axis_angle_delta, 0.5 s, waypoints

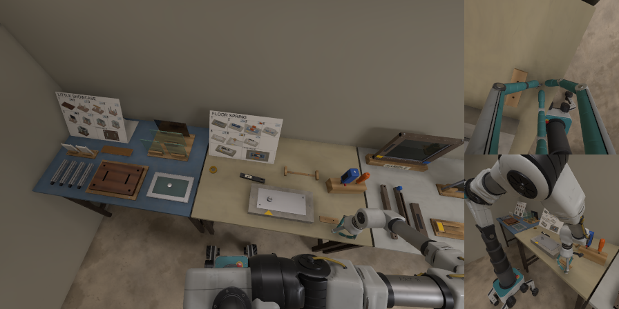R 230 -565 22, 0 0 -100, -94 34 0, 17, tips 0 -14 199, 13 8 199, -13 7 200. Base. Camera 45 -14 1160, 50 0 -86, -1 -100 -1

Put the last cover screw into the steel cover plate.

position: 0.6 0.3 0.6; rotation: -0.01 0.00 -1.00 34.6; gripper: 1.7; thumb: 0.0 0.0 0.0; index: -0.1 0.0 0.0; middle: 0.1 0.0 0.0
base: 0.0 0.0 0.0
